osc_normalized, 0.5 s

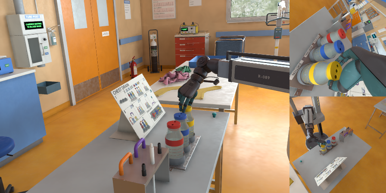R 604 -55 940, 32 -2 -95, 5 100 0, 51, tips 15 13 122, 24 79 123, 7 78 123, -8 28 64, -17 31 56. Base. Camera 73 1001 1374, 56 -77 -30, -82 -57 -6

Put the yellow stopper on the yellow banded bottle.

[0.000, 0.000, 0.000, 0.000, 0.000, 0.000, -0.42, -0.006, -0.163, 0.015, 0.008, 0.127, 0.006, 0.002, 0.140, 0.018, 0.000, 0.000, 0.028, -0.004, -0.007, 0.022, 0.000, 0.000, 0.000]
